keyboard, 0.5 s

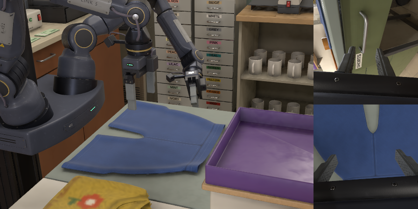R -59 460 1108, 0 100 0, 39 0 92, 110. L 106 643 1443, -3 45 -89, 17 88 44, 38. Base. Camera 760, -2 40 92, 100 4 0

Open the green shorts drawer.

L> f25 s42 k7 q1 j2
